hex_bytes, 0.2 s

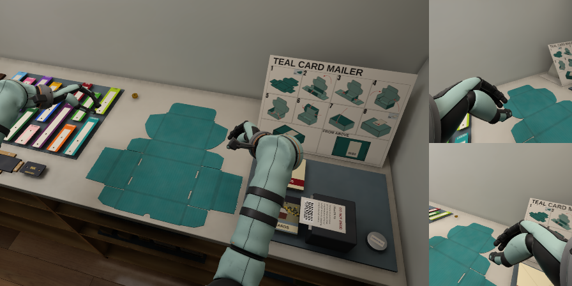R 32 570 451, -57 79 21, 26 -7 96, 13, tips 13 26 105, 18 51 106, 3 52 106. L -366 568 584, 64 76 -10, -26 10 -96, 13, tips 13 -26 105, 18 -51 106, 3 -52 106. Base. Camera 1617, -2 79 62, 100 2 0

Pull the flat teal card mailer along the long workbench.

81A8DE8127E48777E7E6880181E8008007EC8008007E9801800800800800800800DF38017E1800800800800800800800800800800
